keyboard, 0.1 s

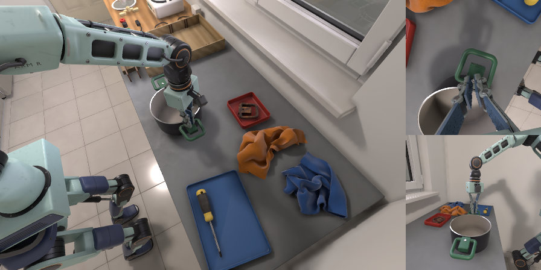R -92 565 407, 0 100 0, -47 0 -88, 7. Base. Camera 680, -6 85 52, 100 7 0

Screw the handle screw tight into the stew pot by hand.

> e3 x7
